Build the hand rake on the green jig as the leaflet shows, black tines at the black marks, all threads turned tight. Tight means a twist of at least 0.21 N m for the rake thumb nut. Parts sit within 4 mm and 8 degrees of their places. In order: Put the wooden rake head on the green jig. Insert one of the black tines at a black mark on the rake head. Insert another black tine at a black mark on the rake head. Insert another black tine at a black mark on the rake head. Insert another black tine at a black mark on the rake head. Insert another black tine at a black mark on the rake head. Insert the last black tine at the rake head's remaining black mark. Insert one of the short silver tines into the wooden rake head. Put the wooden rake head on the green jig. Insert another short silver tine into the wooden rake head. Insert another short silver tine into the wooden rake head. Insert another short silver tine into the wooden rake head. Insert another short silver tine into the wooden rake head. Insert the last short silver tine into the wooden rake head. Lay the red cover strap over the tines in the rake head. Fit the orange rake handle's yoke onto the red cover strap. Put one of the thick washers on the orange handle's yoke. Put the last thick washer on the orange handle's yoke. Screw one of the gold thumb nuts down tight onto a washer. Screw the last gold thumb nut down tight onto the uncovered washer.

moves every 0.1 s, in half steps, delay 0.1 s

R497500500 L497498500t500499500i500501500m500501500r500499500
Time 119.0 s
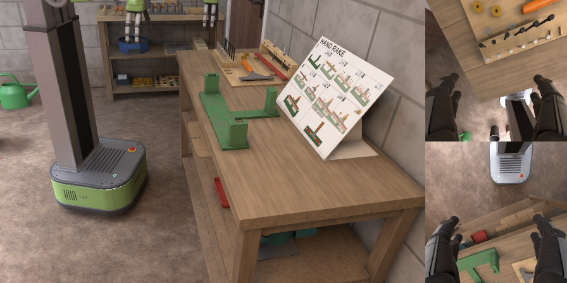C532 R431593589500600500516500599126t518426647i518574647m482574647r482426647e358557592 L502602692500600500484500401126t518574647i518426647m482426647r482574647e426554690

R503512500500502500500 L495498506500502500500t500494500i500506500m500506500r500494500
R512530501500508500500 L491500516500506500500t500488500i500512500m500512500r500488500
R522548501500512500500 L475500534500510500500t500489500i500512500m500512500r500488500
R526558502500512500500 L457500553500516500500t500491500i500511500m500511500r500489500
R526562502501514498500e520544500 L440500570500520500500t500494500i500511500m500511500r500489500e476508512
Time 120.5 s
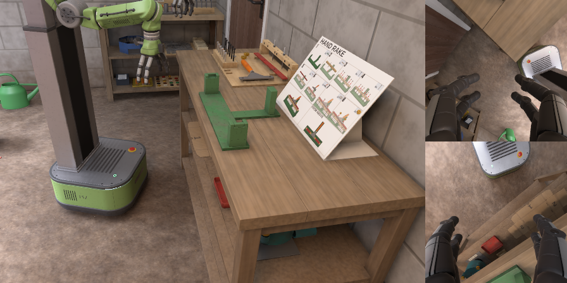C532 R444632579500600500548500588126t518426647i518574647m482574647r482426647e368575591 L461603740501600500439500421060t518539647i518464647m482464647r482536647e398561701

R489556410500522500500 L455502549502516501500t500496499i500506499m500506499r500494499e487498508
R484546409498522499500e505504494 L471500533502510501500t500488497i500518496m500518496r500482496e493500507
R474536410498520499500 L480500520502506501500t500497499i500504499m500504499r500496499
R465522413498520499500 L487498511t500501501i500495501m500495501r500505501
R455512416498520499500 L492498504500502500500
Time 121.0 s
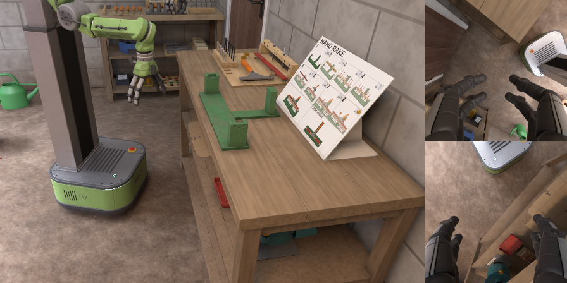C532 R440644556500600501564499577126t518426647i518574647m482574647r482426647e370577588 L453603750500600500430500428041t518531645i518474645m482474645r482526645e395561703

R448504418497518500500 Lt500503501
R447500420497518500500
R452500430499516502500
R461498442500514500500
R472498460499510502500
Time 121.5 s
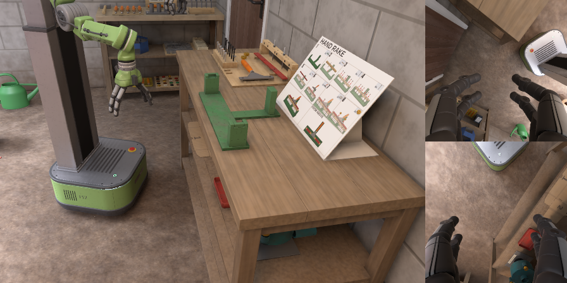C532 R428646536500600501575499566126t518426647i518574647m482574647r482426647e369577586 L452603751500600500430500429054t518535647i518465647m482465647r482535647e395561703

R480498473497506500500
R489498485497504500500
R495498494500502500500
hold
hold
